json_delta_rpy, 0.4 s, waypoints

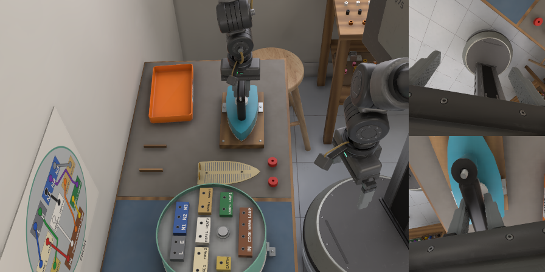R 437 -279 882, 1 0 -100, 94 -34 1, 24. L 347 201 1052, 0 0 -100, 0 -100 0, 110. Base. Camera 712 675 1930, -9 -62 -78, -96 27 -10

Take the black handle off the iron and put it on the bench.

{"right": {"position": {"x": 7.5, "y": -7.5, "z": 125.8}, "rotation": {"roll": 0.0, "pitch": 0.1, "yaw": 0.0}, "grip": 0.09}, "left": {"position": {"x": -0.1, "y": 0.4, "z": 0.1}}, "base": {"forward": -0.2, "left": 0.0, "turn_left": 0.0}}
